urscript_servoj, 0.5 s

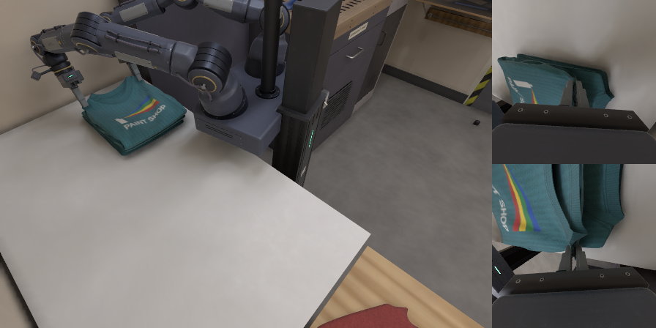R joints -24 87 9 31 -11 90 -45, 527 113 91, -40 8 -91, 89 -19 -41, 7. L joints 17 71 15 38 -41 95 -102, 574 348 90, -41 8 -91, 89 -19 -41, 6. Torso joints 571. Base. Camera -413 790 756, 34 -57 -75, -85 -52 0
servoj([-0.4103, 1.5175, 0.1532, 0.5356, -0.1853, 1.5757, -0.7893]) # right
rq_move(239) # right
servoj([0.2903, 1.2359, 0.2633, 0.6581, -0.7159, 1.6612, -1.7817]) # left
rq_move(242) # left
set_torso([0.571])
set_base([0.000, 0.000, 0.0000])

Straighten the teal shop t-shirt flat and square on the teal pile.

servoj([-0.4137, 1.5193, 0.1309, 0.5631, -0.2122, 1.4984, -0.7911]) # right
rq_move(240) # right
servoj([0.3049, 1.2374, 0.2747, 0.6826, -0.7127, 1.5737, -1.7732]) # left
set_base([0.000, 0.000, 0.0001])
